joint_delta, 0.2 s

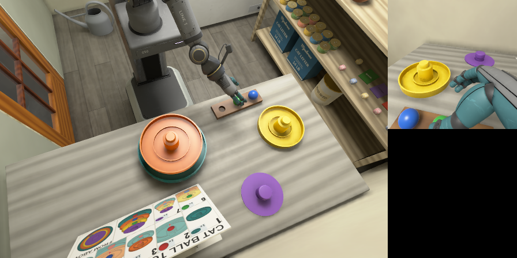R joints -7 28 8 111 -59 -17 99, 544 221 909, 5 67 -74, 99 -11 -3, 65, tips 13 0 104, 18 77 105, 4 78 105. Torso joints 520. Base. Camera 889 -119 1598, -36 17 -92, 37 93 3

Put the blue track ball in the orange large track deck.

R464541505471524502466499t500500500i500501500m500501500
